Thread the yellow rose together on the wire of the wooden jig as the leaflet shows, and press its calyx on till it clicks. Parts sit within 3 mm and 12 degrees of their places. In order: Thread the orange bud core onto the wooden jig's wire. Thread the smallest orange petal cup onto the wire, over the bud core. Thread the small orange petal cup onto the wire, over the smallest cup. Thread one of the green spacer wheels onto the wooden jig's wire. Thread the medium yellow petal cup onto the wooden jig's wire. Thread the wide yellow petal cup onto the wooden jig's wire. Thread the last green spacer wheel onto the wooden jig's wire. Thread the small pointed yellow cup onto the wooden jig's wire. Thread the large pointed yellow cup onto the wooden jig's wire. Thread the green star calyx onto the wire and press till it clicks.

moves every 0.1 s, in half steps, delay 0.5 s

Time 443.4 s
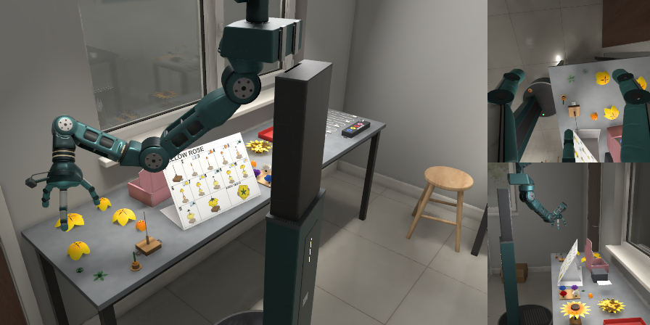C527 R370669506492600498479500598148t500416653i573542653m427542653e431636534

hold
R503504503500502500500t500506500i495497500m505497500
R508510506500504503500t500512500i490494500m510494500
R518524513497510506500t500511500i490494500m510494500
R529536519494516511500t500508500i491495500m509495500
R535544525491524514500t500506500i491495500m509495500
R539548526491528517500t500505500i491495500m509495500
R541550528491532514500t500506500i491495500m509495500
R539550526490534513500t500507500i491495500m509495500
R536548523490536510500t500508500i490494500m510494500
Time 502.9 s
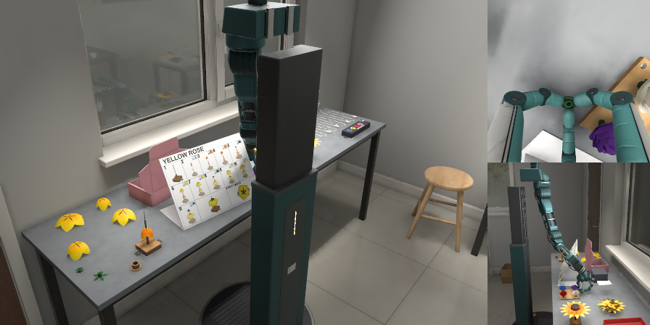C527 R505747700500600500577500436018t500482637i515509637m485509637e508655633

R497448501
R494424499
R488402496500498500500
R481390494500496500500
R470388493502496501500
R459390491500494500500
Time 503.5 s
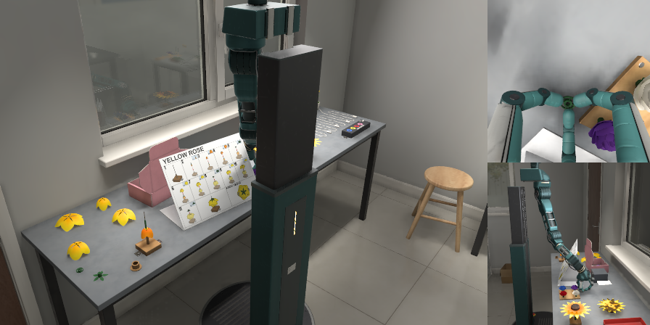C527 R505745700500600500577500436018t500481636i515508636m485508636e508656632

R448394488500492500500
R437398486500490500500
R429408484500488500500
R423414483499486502500
R415422481499484502500
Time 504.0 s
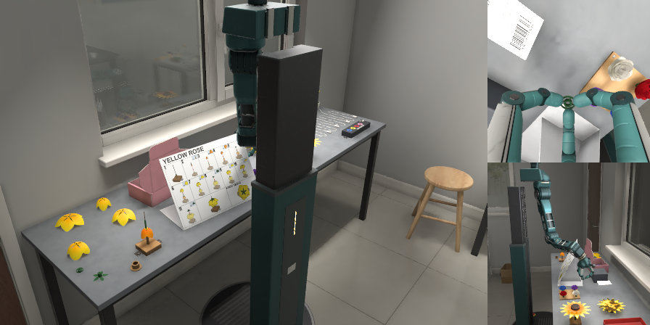C527 R501721699500600501578501438018t500481636i515508636m485508636e506660622

R409428478501482503500
R403436477502480501500
R400442475502478501500
R397448472499478502500
R399452464499476502500
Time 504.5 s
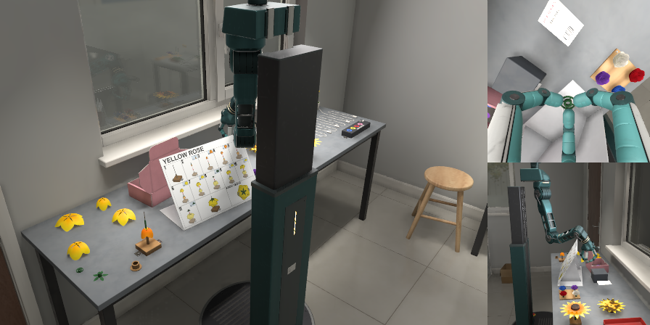C527 R485696696500600502584501445018t500481636i515508636m485508636e501660622

R402458454499474502500
R408464443501474503500
R415470431501472503500
R420476420500470500500
R429482413500470500500
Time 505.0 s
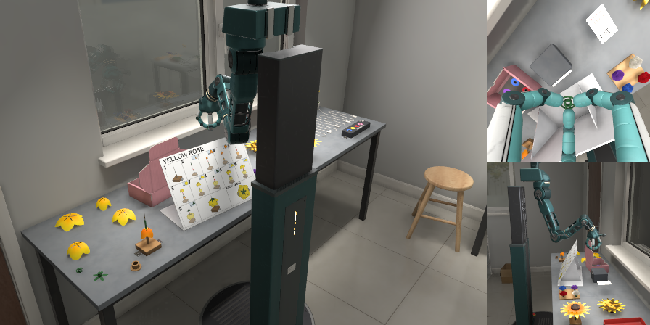C527 R460679689499600503592502461018t500481636i515508636m485508636e493658627

R437488407499470502500
R447496401499468502500i497497498m503497497
R453502397497466501500i497497498m503497497
R461506397497466501500i497497498m503497497
R466510395497468501500i498497499m503497498
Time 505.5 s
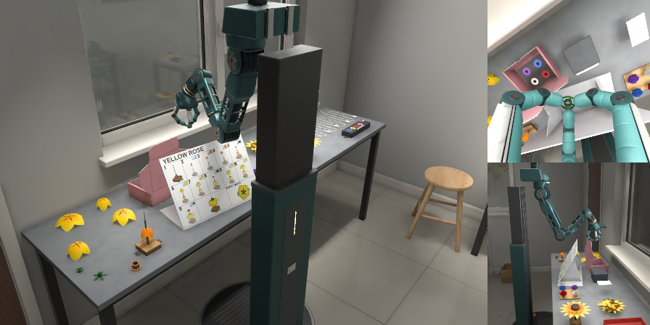C527 R437671674498600504599503484018t500481636i515508636m485508636e483656627

R473512394500466500500i498497498m503497498
R476514394500466500500i498497498m503497498
R480518394498466499500i498497498m503497498
R485520394498466499500i498497498m503497498
R487522395498466499500i498497498m503497498
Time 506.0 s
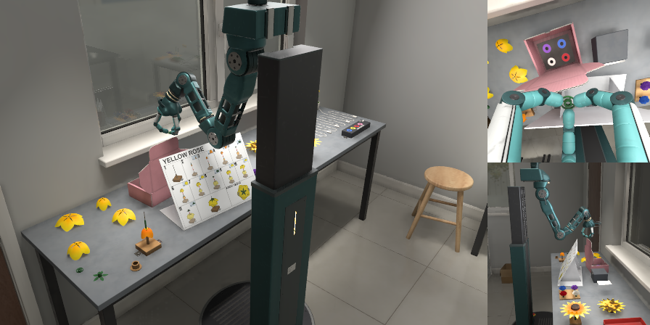C527 R424670649497600503599503513018t500481636i515508636m485508636e479658618

R487524393498466499500i498497498m503497498
R488526391498468499500i498497498m503497498
R488528391498468499500i498497498m503497498
R488530391498470499500i498497498m503497498
R488534391498472499500i498497498m503497498
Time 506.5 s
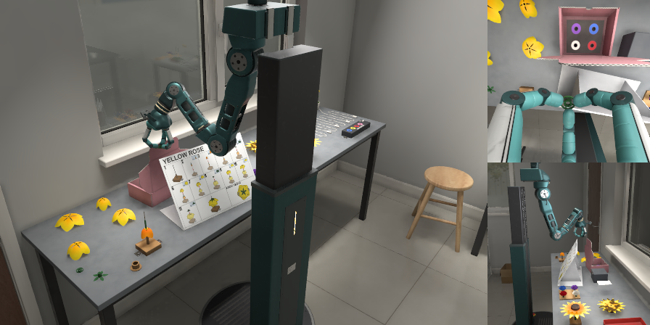C527 R418674621497600502591502541018t500481636i515508636m485508636e480660607

R488538391498474499500i498497498m503497498
R488542391498474499500i498497498m503497498
R488550396498478499500i498497498m503497498
R489558403498482499500i498497498m503497498
R491564420498486499500i498497498m503497498
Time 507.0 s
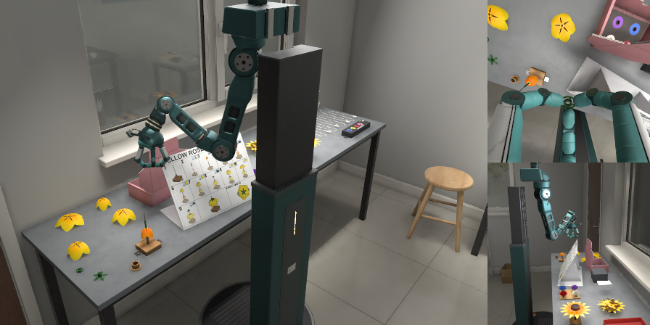C527 R415680594498600501575501566018t500481636i515508636m485508636e483661599

R493562442498492499500i498497498m503496498
R495550468t500503498i498497498m503496498
R498534487497498501500i498497499m503496498
R499518497i498497498m503496497
R499508502i498497498m502496497
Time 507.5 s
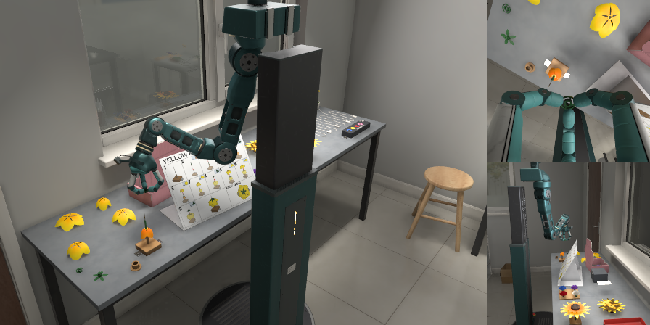C527 R412692567500600501560499580018t500481636i515508636m485508636e482661593

Ri498497498m502496497
Ri498497498m502496497
Ri498497498m502496498
Ri498497498m502496498
R500500500i498497498m502496498
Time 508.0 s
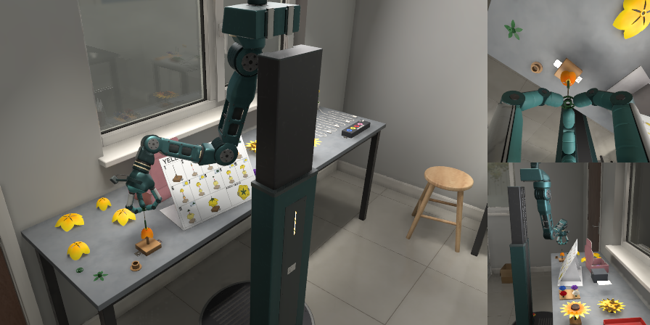C527 R411704558500600500556500583018t500482636i515508636m485508636e482661591

R501504498502500501500i498497498m502496498
R501508498502502501500i498497498m502496498
R501514498i498497498m502496498
R500518500i498497498m502496498
R502518501i498497498m502496498
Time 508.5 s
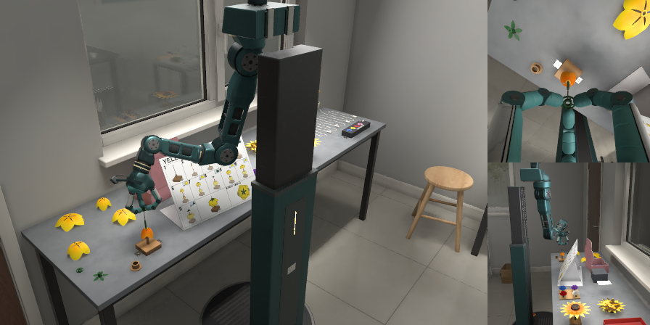C527 R411704558500600500556500583018t500482636i515508636m485508636e482661591

R502514501i498497498m502496498
R500508500i498497498m502496498
R500504500i498497498m502496498
Ri498497498m502496498
Ri498497498m502496498
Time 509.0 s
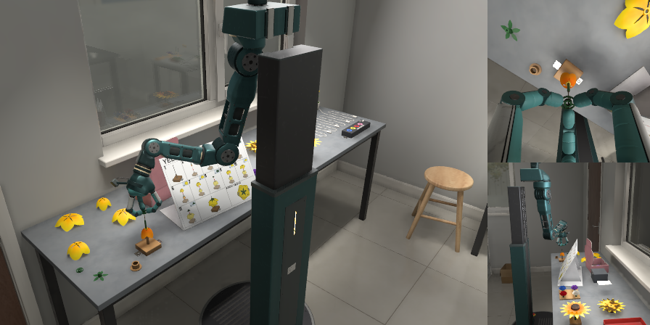C527 R411707558500600501557500582018t500482636i515508636m485508636e483661591

R500502500i498497498m502496498
R500510500i498497498m502496498
R502520501500498500500i498497499m502496499
R502528501i498497499m502496499
R500534500i498497498m502496498
R498536499i498496498m502496498
R500534500i498496498m502496498
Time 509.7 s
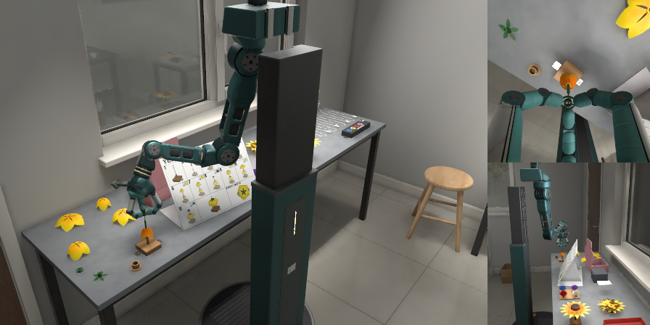C527 R411709558500600500557500582018t500482636i515508636m485508636e484661592

R500534500i498496498m502496498
R500534500i498496498m502496498
R500528500i498496498m502496498
R500520500i498496498m502496498
Ri498496498m502496498
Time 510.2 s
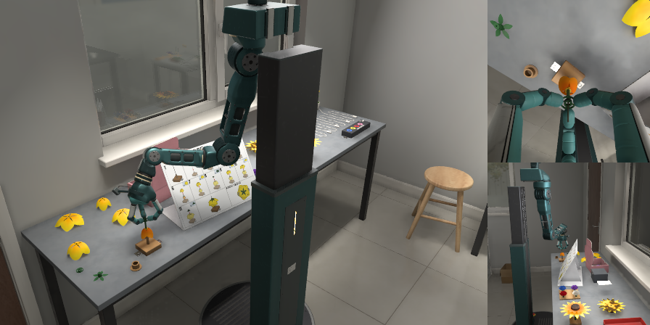C527 R411716558500600501557500582018t500482636i515508636m485508636e484661592

R500504500i498496498m502496498
Ri498496498m502496498
Ri498496498m502496498
Ri498496498m502496498
Ri499497498m502497498
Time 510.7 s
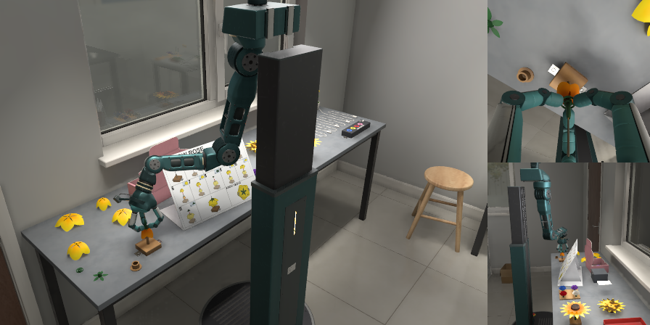C527 R411723558500600500556500583018t500482636i515508636m485508636e484661592

Rt500496505i504500504m496500504
Rt500478515i523512516m477512516
Rt500454520i541523519m459523519
Rt500446510i550529510m449529510
Rt500460500i534520501m466520501
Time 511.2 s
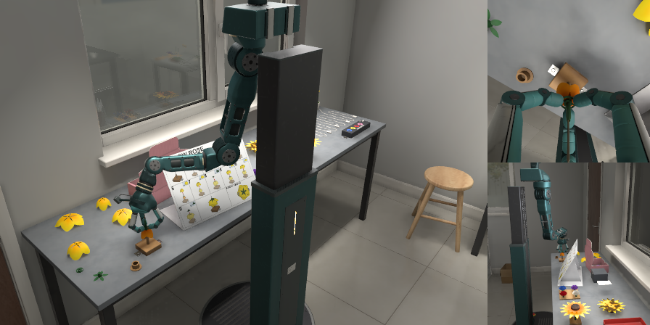C527 R411724558500600500556500583018t500482636i515508636m485508636e484661592

Rt500478497i518511497m481511497
Rt500491498i508505497m492505497
Rt500497499
R500498500t500506499i499499499m501500499
R500488500t500513500i493496500m507496500
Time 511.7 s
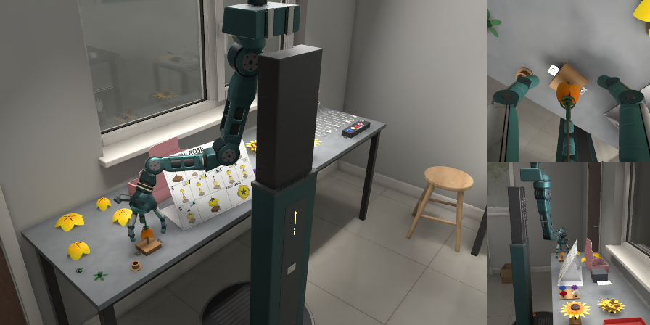C527 R411724558500600500556500583123t500429655i560535656m439535656e484661592

R500474500t500514500i489494500m511494500
R500448500t500509500i490494500m510494500
R501426503t500505500i490494500m510494500
R499414502t500503500i490494500m510494500
R500414500500498500500t500504500i490494500m510494500
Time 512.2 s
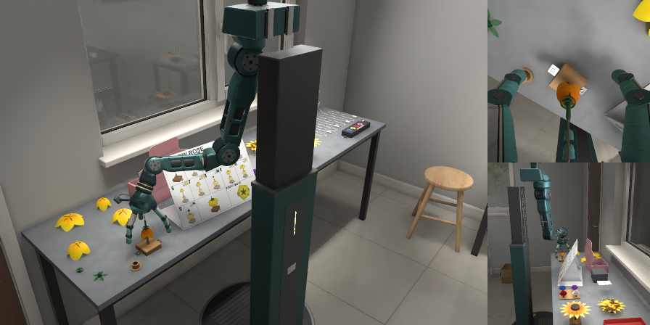C527 R411724558500600500556500583145t500420653i570541652m429541652e484661592

R502424501497486505500t500506500i490494500m510494500
R507440504496472512500t500508500i490494500m510494500
R515454510497454519500t500509500i490494500m510494500
R522466514500440525500t500509500i496498500m504498500
R527482517503432529500t500508500i496498500m504497500
